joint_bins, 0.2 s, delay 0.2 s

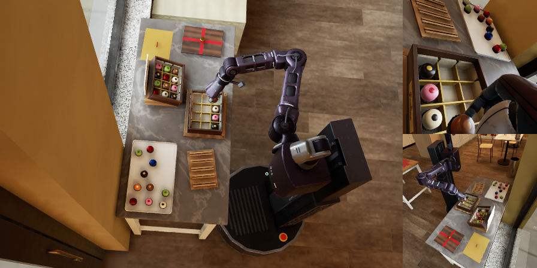R joints 88 120 -97 118 106 -56 -40, 256 -433 912, -8 -5 -100, 86 50 -9, 14, tips 13 21 104, 13 58 105, 5 37 57, -9 34 52, -18 34 47. Torso joints 626. Base. Camera 610 319 2683, -14 -32 -94, -98 20 8

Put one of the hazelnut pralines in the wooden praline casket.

128 127 121 127 127 134 125 0 128 128 128 128 128 128 128 128 128 128 128 128 128 128 128 128 128 128 128
